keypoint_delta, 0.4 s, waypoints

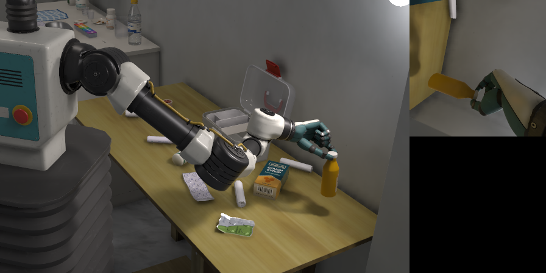R 388 768 1423, 80 41 -44, 48 0 88, 10, tips 15 30 124, 15 66 125, 6 44 65, -9 41 57, -21 41 52. Camera 965, 2 46 89, 100 -4 0

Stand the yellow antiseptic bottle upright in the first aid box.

R450460565505500509495501491t501517495i502485495m500501498r499501499l500501499
